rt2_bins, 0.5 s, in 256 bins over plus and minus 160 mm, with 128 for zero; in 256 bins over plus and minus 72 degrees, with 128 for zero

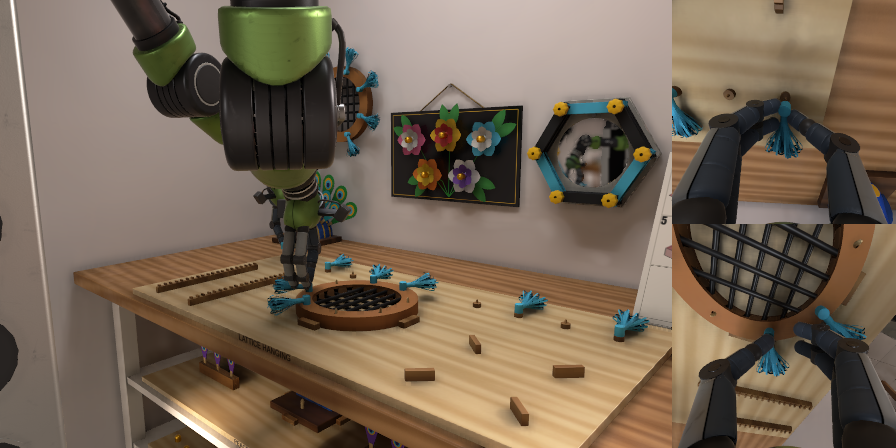R 413 129 807, -2 -1 -100, -90 -44 2, 21, tips 0 -19 145, 12 19 147, -12 19 147. L 618 423 797, 0 -3 -100, 6 100 -3, 6, tips 0 11 145, 12 -12 147, -12 -12 146. Base. Camera -182 -543 1048, 70 70 -17, 70 -71 -2

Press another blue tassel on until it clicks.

0 128 128 117 128 128 128 209 128 127 129 128 128 128 128 128 128 128 128 128 128 128 128 255 128 128 128 128 128 128 128 128 128 128 128 128
